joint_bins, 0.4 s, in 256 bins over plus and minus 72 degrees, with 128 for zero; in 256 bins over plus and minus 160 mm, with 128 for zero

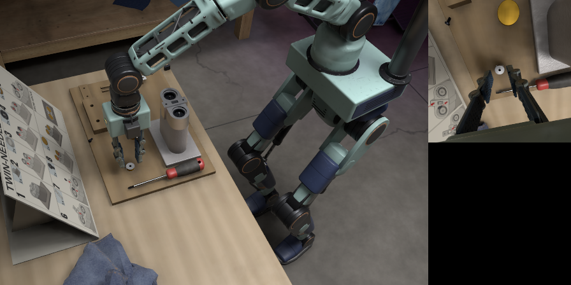R joints -3 53 -12 72 12 57 -92, 643 -40 859, 0 1 -100, -99 15 1, 33. Torso joints 344. Camera 959 657 1851, -41 -49 -77, -83 55 9

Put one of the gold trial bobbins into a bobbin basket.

128 131 129 128 128 125 129 60 128
